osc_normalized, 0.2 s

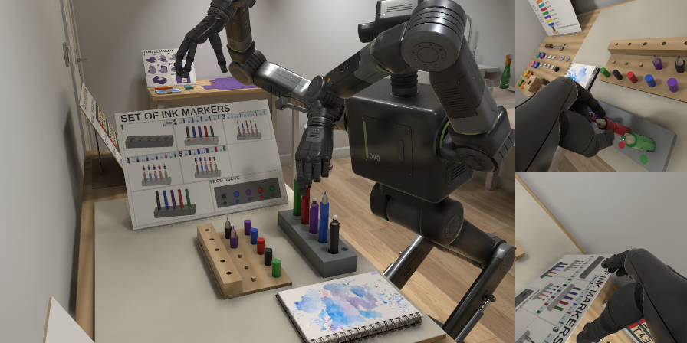R 450 -340 372, 0 0 -100, 100 0 0, 96, tips 15 -12 123, 21 106 124, 4 106 125, -13 107 122, -28 104 102. L 388 -8 141, 1 -1 -100, -82 -58 0, 12, tips 15 -28 124, 15 -66 125, 6 -43 74, -10 -40 66, -22 -39 59. Base. Camera 1026 709 536, -54 -77 -35, -81 58 -2

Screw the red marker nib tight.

[0.000, 0.000, 0.000, 0.000, 0.000, 0.000, -1.00, 0.000, 0.000, 0.000, 0.000, 0.000, 0.000, 0.000, 0.000, 0.000, 0.000, 0.000, 0.000, 0.000, 0.000, 0.000, -0.002, 0.001, 0.000, -0.004, 0.004, 0.614, 0.76, 0.000, 0.000, 0.000, 0.000, 0.000, 0.000, 0.000, 0.000, 0.000, 0.000, 0.000, 0.000, 0.000, 0.000, 0.000, 0.000, 0.000, 0.000]
